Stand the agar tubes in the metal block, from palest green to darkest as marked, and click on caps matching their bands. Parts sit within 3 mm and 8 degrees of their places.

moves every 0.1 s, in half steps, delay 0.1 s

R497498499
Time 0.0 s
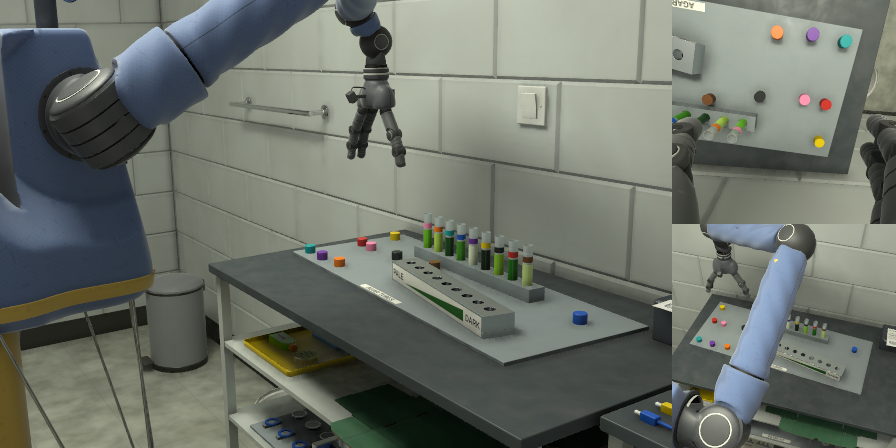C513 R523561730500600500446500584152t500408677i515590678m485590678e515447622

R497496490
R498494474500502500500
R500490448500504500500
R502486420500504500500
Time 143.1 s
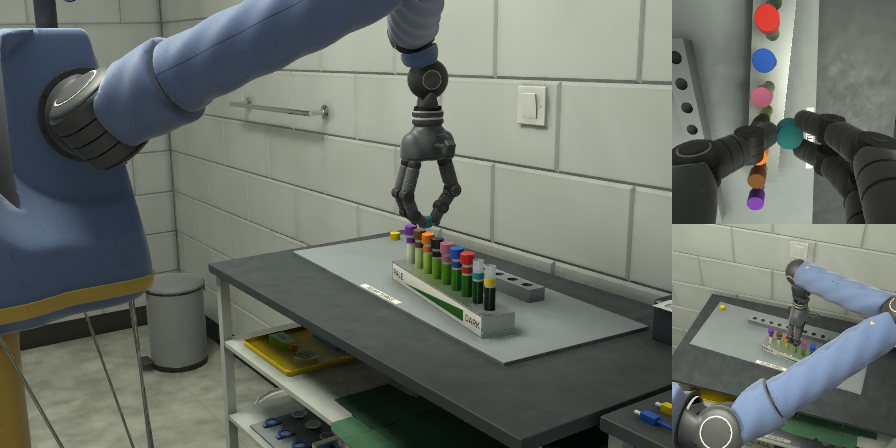C513 R545578635500600501407500463013t500484676i515519678m485520677e528465532

R552496408e480526425
R552498413e481528431
R548502419499502498500e482528439
R540508430e484528447
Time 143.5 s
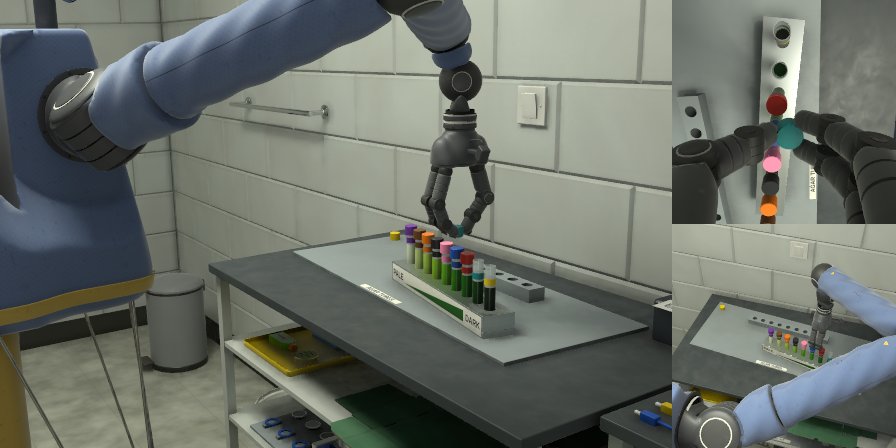C513 R557578615500600501407500464013t500484676i515519678m485520677e523471515

R529510447497502499500e490520467
R518510469497502499500
R509504486t500518492i500484494m500483494
hold
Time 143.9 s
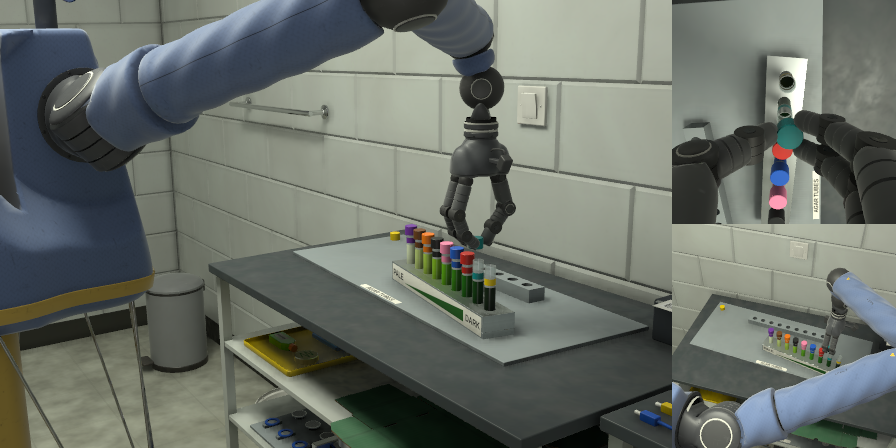C513 R564581605500600500406500465013t500484676i515519678m485520677e520475507

hold
hold
R498508501
R499520503
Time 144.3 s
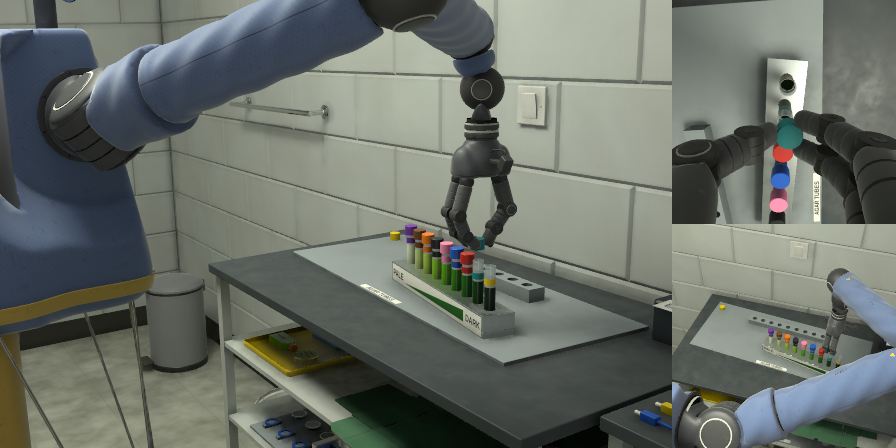C513 R564581604500600500406500465013t500484676i515518677m485520677e520475507

R499522503
R498518501
R496516500
R496514500
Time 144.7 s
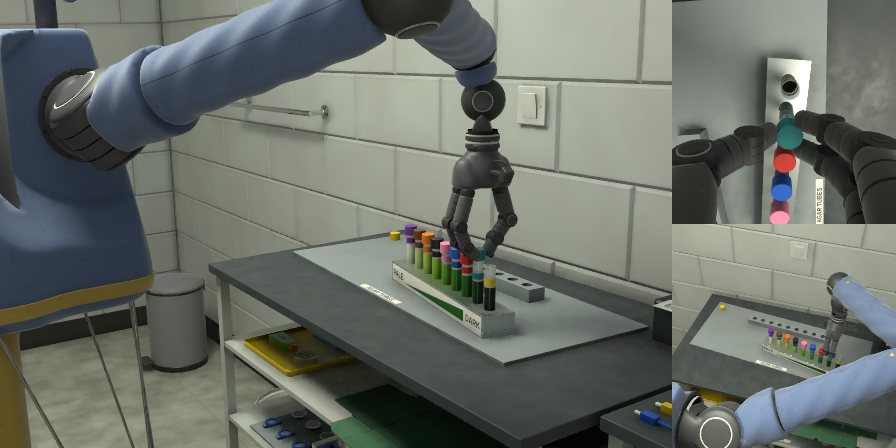C513 R564587605500600500406500465013t500484676i515518677m485520677e521477508

R498508501
hold
hold
hold
R496508502
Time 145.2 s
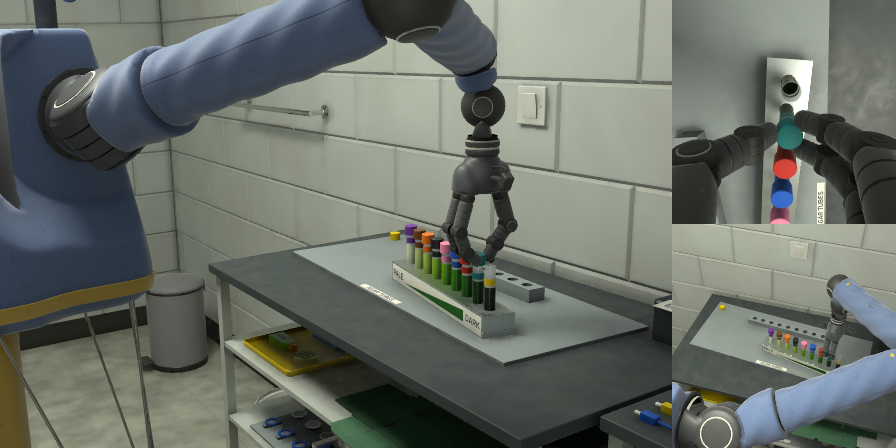C513 R564589605500600500406500465013t500484676i515518677m485520677e522479508

R496522502
R497524499
R497518499e503506501
R497518499
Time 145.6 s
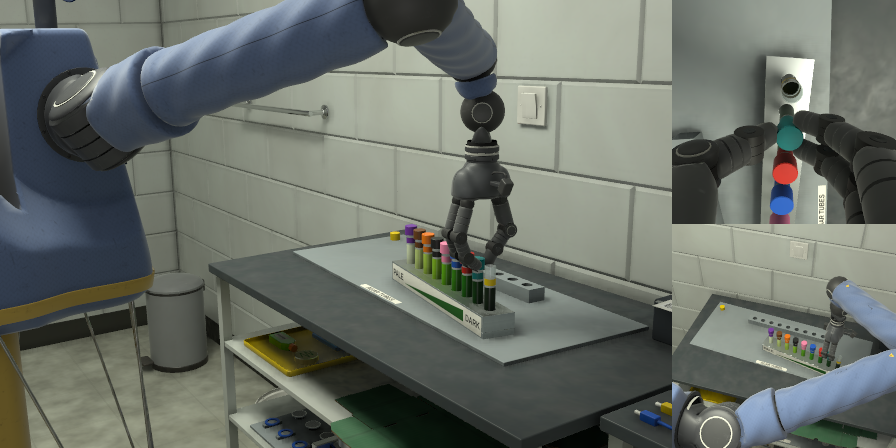C513 R564591605500600500406500465013t500484676i515518677m485520677e522480508

R497514499t500520491i500487495m500485495
hold
Ri500491497m500482493
Rt500515494i500493498m500486495
